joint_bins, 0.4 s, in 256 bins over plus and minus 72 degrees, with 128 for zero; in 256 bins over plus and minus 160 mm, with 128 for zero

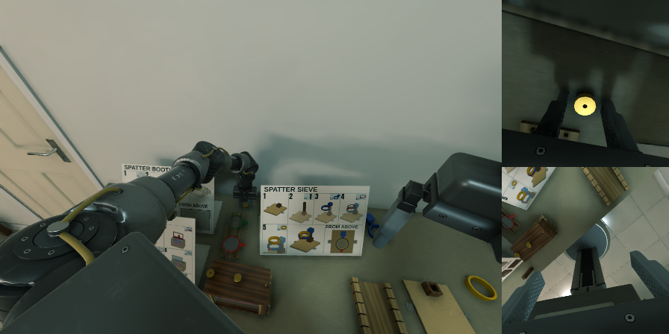R joints 142 16 -86 125 -70 50 -149, 310 -74 567, 0 0 -100, 0 -100 0, 110. L joints 71 28 -117 42 -52 13 142, 592 421 16, 0 0 -100, 50 -87 0, 42. Torso joints 874. Base. Head 36 40. Camera 120 49 780, 62 44 -65, 58 -81 0

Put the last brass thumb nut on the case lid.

128 128 128 128 128 128 127 255 128 127 128 126 128 129 127 4 128 128 128 128 128 128
